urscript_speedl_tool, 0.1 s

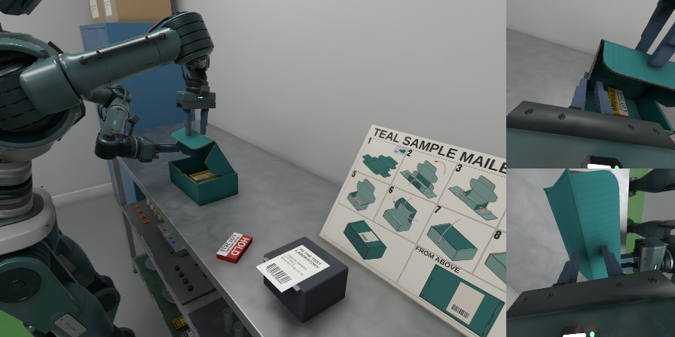R -182 284 956, -9 99 -7, -78 -11 -61, 42. L -264 353 993, 77 24 59, 61 -3 -79, 16. Base. Camera 474, 0 40 92, 100 1 0

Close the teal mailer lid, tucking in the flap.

speedl(in_tool([0.000, 0.000, 0.000, 0.00, 0.00, 0.00]), a=5) # right
rq_move(160) # right
speedl(in_tool([0.018, -0.057, -0.059, -0.19, -0.52, 0.16]), a=5) # left
rq_move(218) # left
set_base([0.000, 0.000, 0.00])
